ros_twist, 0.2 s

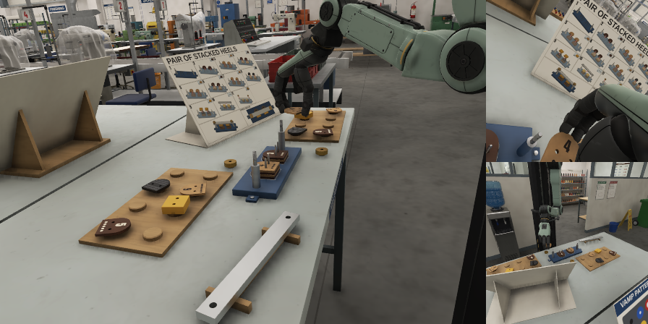R 321 -313 126, -1 -1 -100, 69 -72 0, 51, tips 20 21 148, 31 91 150, 7 92 150, -13 52 68. Base. Camera 370 649 368, 10 -92 -38, -99 -7 -7

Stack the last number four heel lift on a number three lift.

twist: {linear: {x: 0.144, y: 0.208, z: -0.029}, angular: {x: -0.01, y: 0.02, z: 1.18}}
gripper: {position: 0.036}
thumb: {thumb_x: 0.000, thumb_y: 0.000, thumb_z: 0.000}
index: {index_x: 0.000, index_y: 0.000, index_z: 0.000}
middle: {middle_x: 0.000, middle_y: 0.000, middle_z: 0.000}
ring: {ring_x: 0.000, ring_y: 0.000, ring_z: 0.000}
cmd_vel: {linear: {x: 0.000, y: 0.000}, angular: {z: 0.00}}
